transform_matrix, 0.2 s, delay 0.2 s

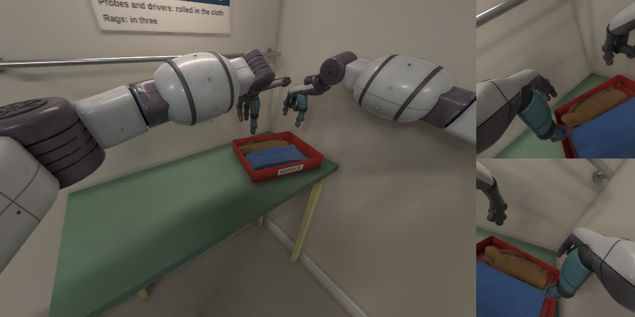R 907 -464 171, 14 7 -99, 99 3 14, 53, tips 21 8 153, 21 108 155, 8 54 93. L 896 -262 173, 15 -9 -99, -99 0 -15, 80, tips 21 -8 153, 30 -108 155, 6 -108 154. Base. Head -17 33. Camera 267 -26 437, 80 -25 -54, -29 -96 0
right matrix: -0.036 0.990 0.136 0.907 0.997 0.026 0.075 -0.464 0.071 0.138 -0.988 0.171; gripper: 0.053; thumb: 0.021 0.008 0.153; index: 0.021 0.108 0.155; middle: 0.008 0.054 0.093
left matrix: -0.014 -0.989 0.145 0.896 -0.996 0.001 -0.088 -0.262 0.087 -0.146 -0.985 0.173; gripper: 0.080; thumb: 0.021 -0.008 0.153; index: 0.030 -0.108 0.155; middle: 0.006 -0.108 0.154
base: 0.000 0.000 0.000
head: -0.297 0.576

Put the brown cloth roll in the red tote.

right matrix: -0.041 0.989 0.139 0.898 0.997 0.031 0.074 -0.463 0.069 0.142 -0.987 0.175; gripper: 0.061; thumb: 0.021 0.001 0.153; index: 0.021 0.115 0.155; middle: 0.008 0.055 0.093
left matrix: -0.009 -0.989 0.145 0.886 -0.996 -0.003 -0.088 -0.256 0.087 -0.146 -0.985 0.177; gripper: 0.089; thumb: 0.021 -0.002 0.153; index: 0.030 -0.114 0.155; middle: 0.006 -0.114 0.154
